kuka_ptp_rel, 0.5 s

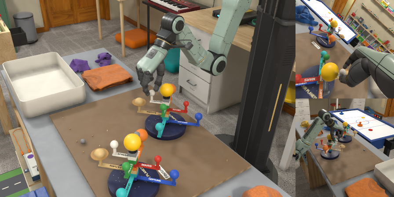R joints -27 14 125 4 -102 -4, 518 264 943, 0 0 -100, 84 55 0, 13, tips 19 35 148, 20 79 150, 8 54 76, -14 51 67. Torso joints 609. Base. Camera 691 1274 1543, -13 -84 -53, -99 16 0

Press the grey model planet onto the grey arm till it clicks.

PTP_REL {A1 0.11, A2 1.97, A3 0.66, A4 0.11, A5 -2.64, A6 0.10}
GRIP(21.2)
SET_thumb({thumb_x 0.9, thumb_y -2.9, thumb_z 0.0})
SET_index({index_x 0.0, index_y 1.6, index_z 0.0})
SET_middle({middle_x -0.9, middle_y -0.3, middle_z 8.3})
SET_ring({ring_x 0.1, ring_y -1.9, ring_z 10.1})
